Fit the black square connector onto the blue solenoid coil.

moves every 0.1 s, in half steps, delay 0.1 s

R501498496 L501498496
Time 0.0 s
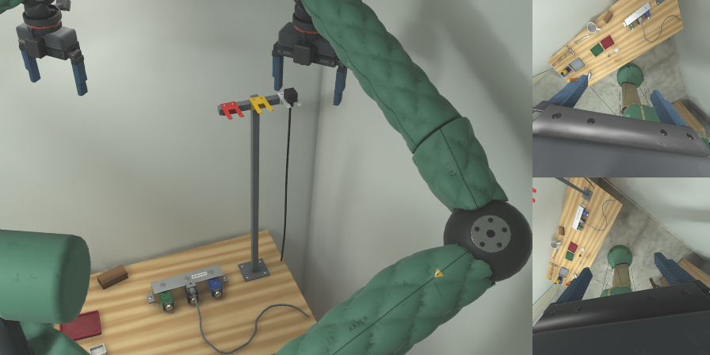C540 R523658498500600500591500459110e580654397 L397668520500600500591500459110e289621451

R500502503503498500500e496498507
R500510514508496500492e493488499
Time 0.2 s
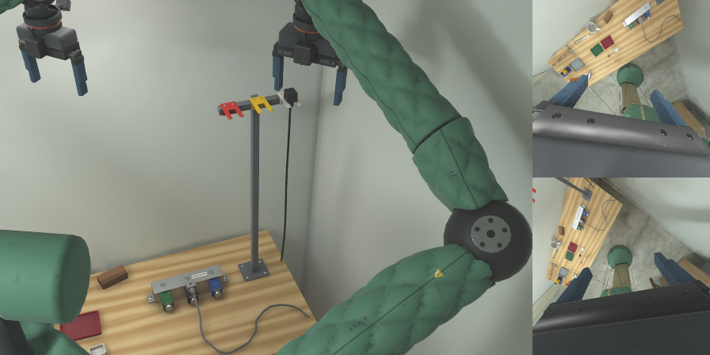C540 R523658498500600500591500459110e580654397 L397669520500600500591500459110e289621451

R501516527516494499500e497494500 L499496496
R501524538521492499484e506514508
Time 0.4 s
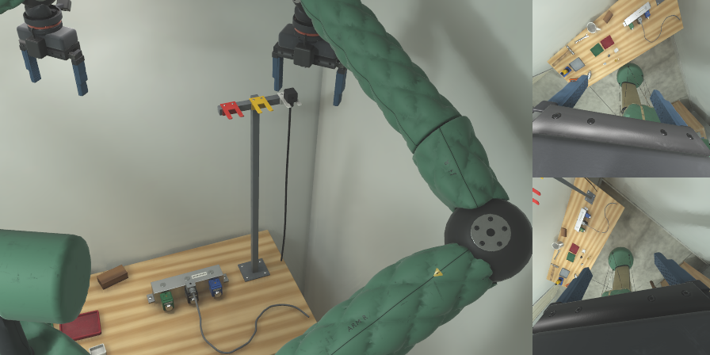C540 R523660501500600504592501461105e580652396 L397669520500600500591500459110e289621452

R504532550527488499500e513528513
R506540559533486499491e517536514
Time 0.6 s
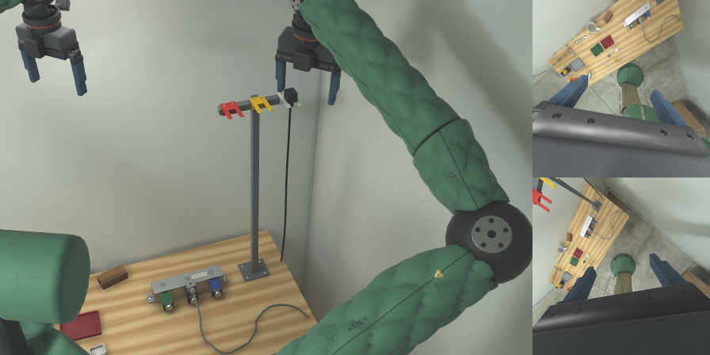C540 R523663506501599513593504465094e580653395 L397668520500600500591500459110e289621451

R506542562535486499500e518540513
R506540562535486499492e520544511
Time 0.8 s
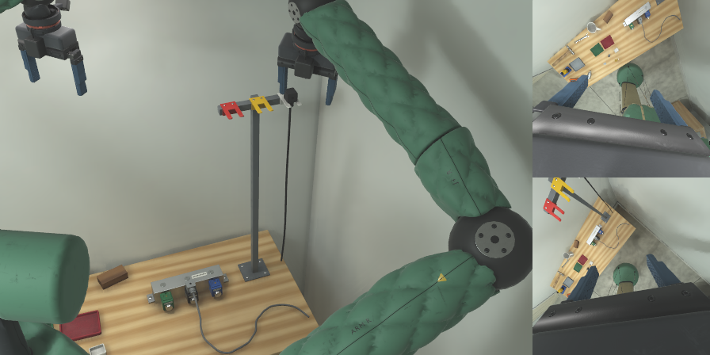C540 R524668513500597525595507470085e582656396 L397668520500600500591500459110e289621452

R501540561535484499500e521548513
R501540561537484497492e521548513
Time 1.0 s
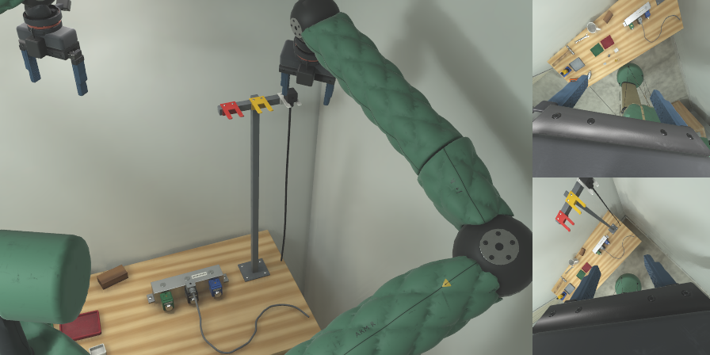C540 R524672520499593537597510477077e585660396 L397669520500600500591500459110e289621452

R503540559537486497500e520550511
R501540558535486499491e520552511
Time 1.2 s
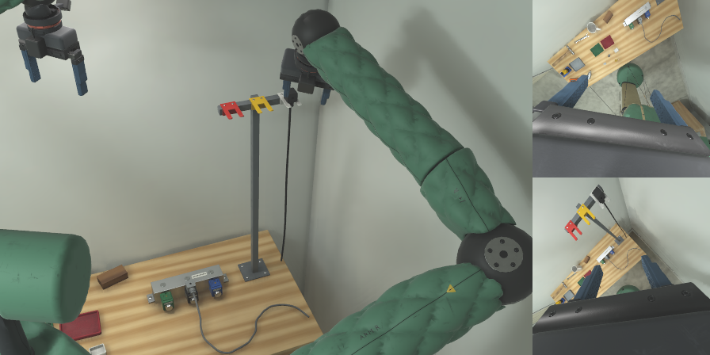C540 R525677527498587549598511484069e587665396 L397668520500600500591500459110e289621451

R501540558535486499500e518552513
R503538559537486497500
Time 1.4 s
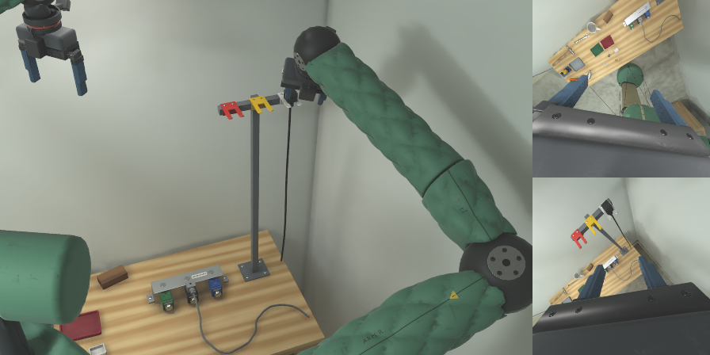C540 R525682534495580559599512491060e589670396 L397668520500600500591500459110e289621451

R501540561537486497500
R500540559535486499500
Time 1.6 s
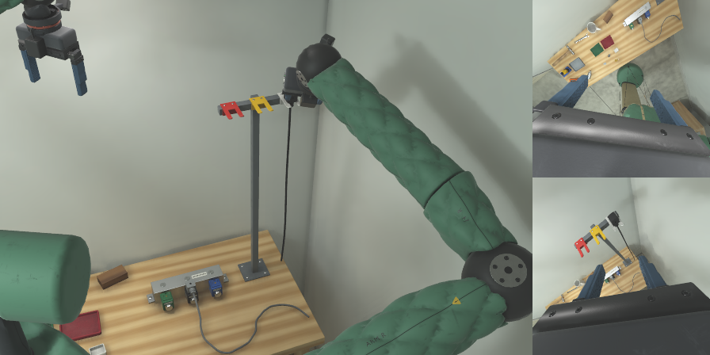C540 R525686541493572569599512498060e591675397 L397668520500600500591500459110e289621451

R501542558535486499500
R501540558537486497500e510556521
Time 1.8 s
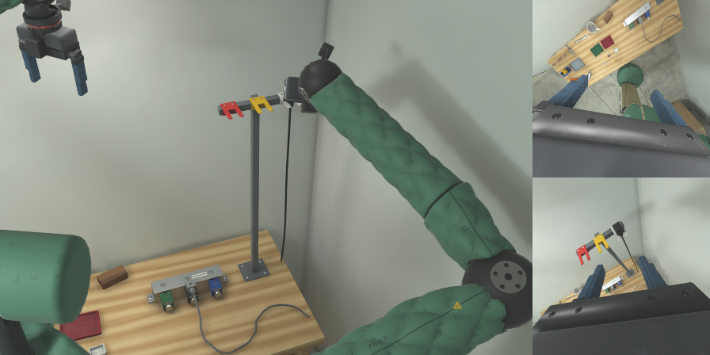C540 R525691548489562578599511505060e593681398 L397668520500600500591500459110e289621451

R500538557535486496500
R498540555534486497500
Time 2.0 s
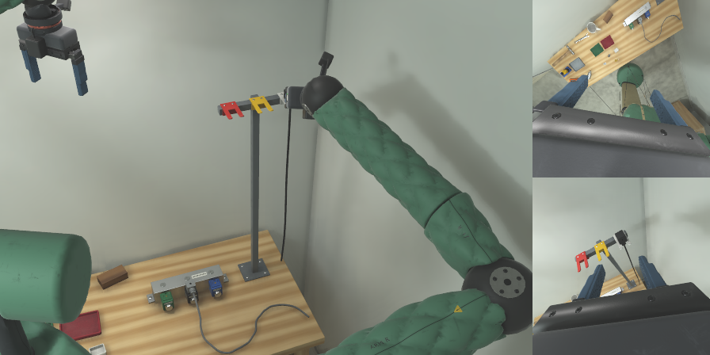C540 R525696555486551585599508512060e594687399 L397668520500600500591500459110e289621451

R500538551533486499500
R500534548530488499500
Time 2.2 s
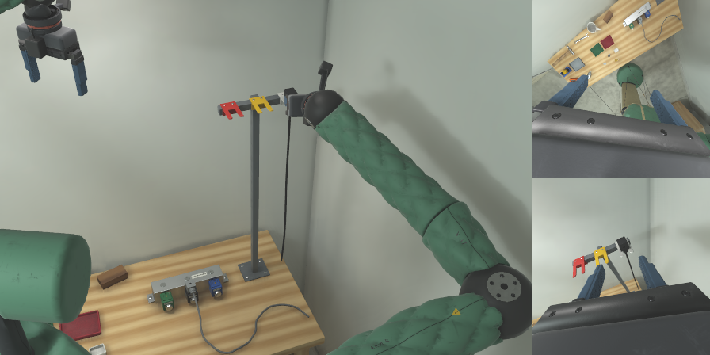C540 R525701561481541589598506518060e595693402 L397668520500600500591500459110e289621451

R500526540525490497500
R500524531521492499500e494544528
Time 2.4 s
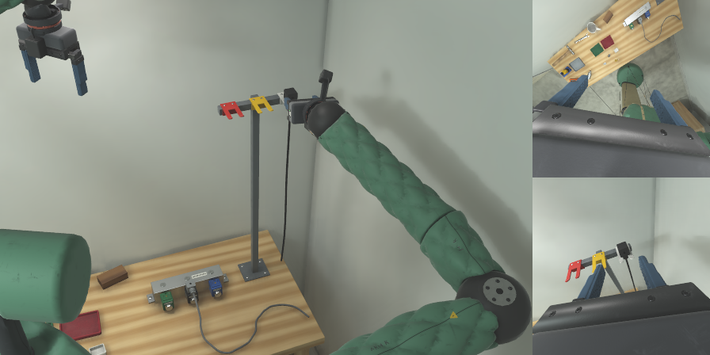C540 R525704567478532592597503523060e596699404 L397668520500600500591500459110e289621451

R500518523517494500500
R497510514511496500500
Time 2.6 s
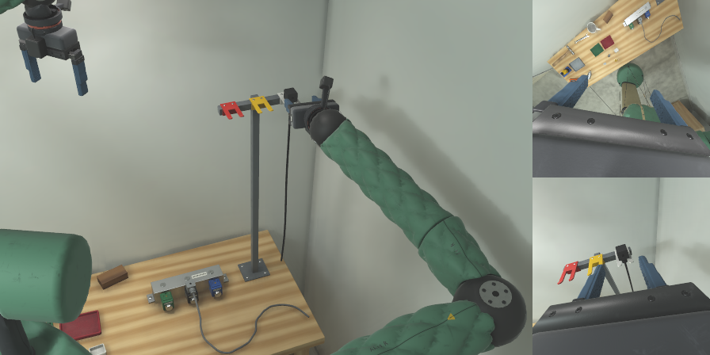C540 R525707571475525593597500526060e596704406 L397669520500600500591500459110e289621451

R499504507507498499500
hold
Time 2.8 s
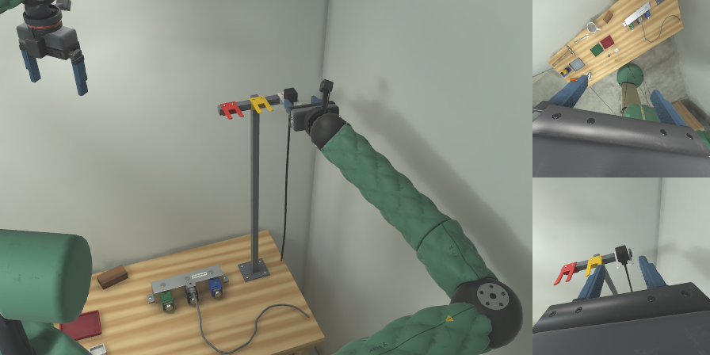C540 R525708572474522594596499527060e596707407 L397668520500600500591500459110e289621451

hold
L500498497
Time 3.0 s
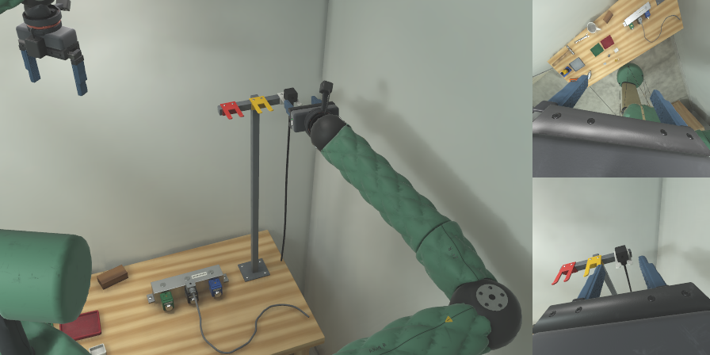C540 R525708572474522594596499527060e596708407 L397668520500600500591500459110e289621451

hold
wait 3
R499496496
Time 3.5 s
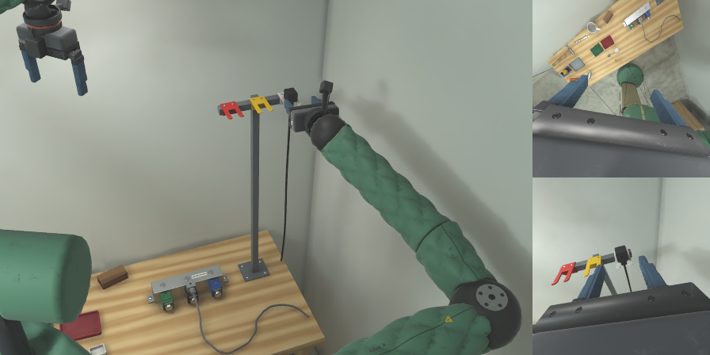C540 R525709572474522594596499527060e595708407 L397669520500600500591500459110e289621451

R499494493
hold
hold
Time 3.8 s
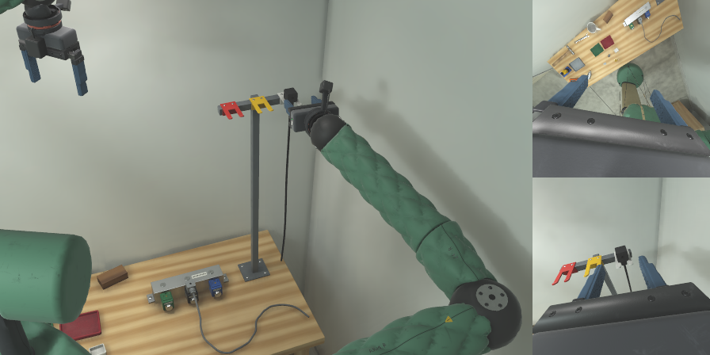C540 R525708572474522594596499527060e596708407 L397669520500600500591500459110e289621451

hold
R496502507506498503500
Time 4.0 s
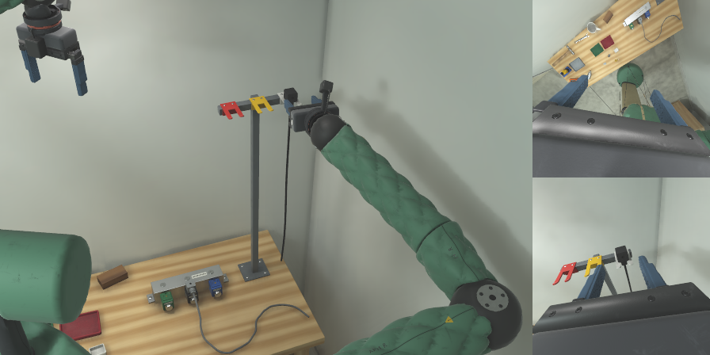C540 R525708572474522594596499527060e596708407 L397668520500600500591500459110e289621451

R493508518511494506500
R491516528516492507500
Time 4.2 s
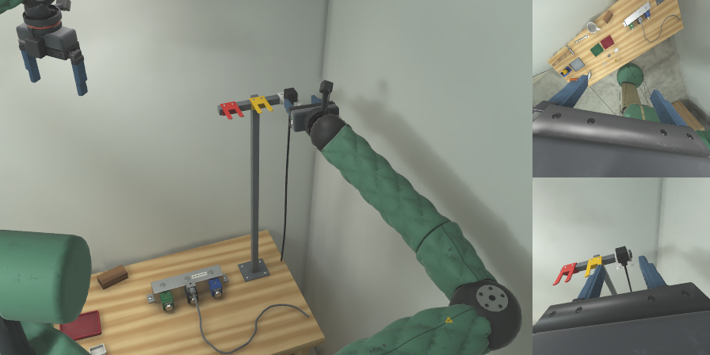C540 R525708573473520594596499528060e595710408 L397668520500600500591500459110e289621451

R491514534521490507500
R490516541521490507500
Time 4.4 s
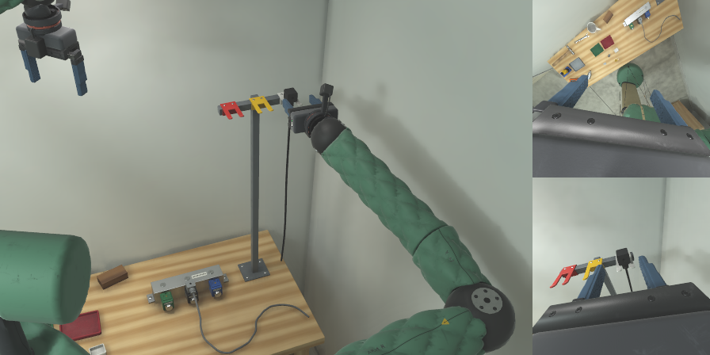C540 R524710576470514594595500531060e595715410 L397668520500600500591500459110e289621451

R484512544517492506500
R484506538510496504500
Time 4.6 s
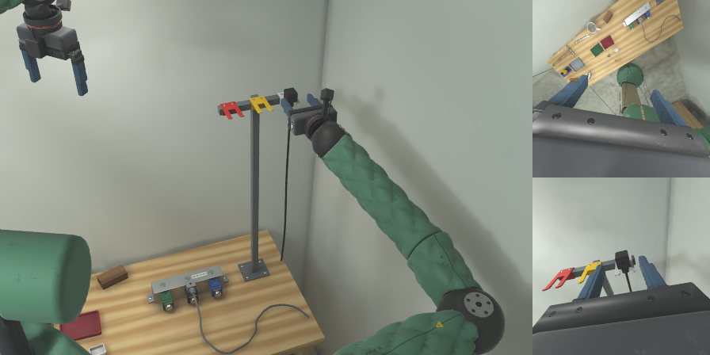C540 R523712581466506594594500534060e593722414 L397669520500600500591500459110e289621451

R484500532506498503500
R489496523
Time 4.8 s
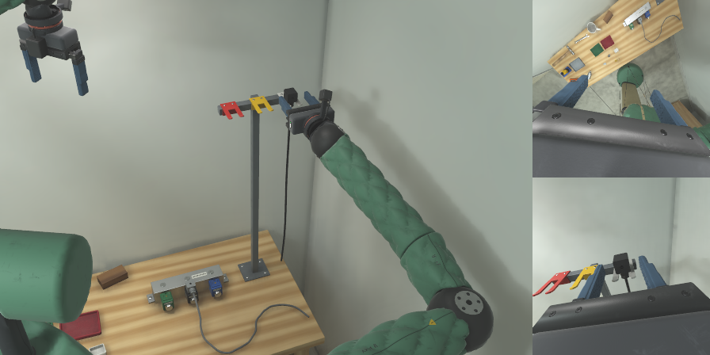C540 R521713586464502593593500536060e591726419 L397669520500600500591500459110e289621451

R490496516
hold
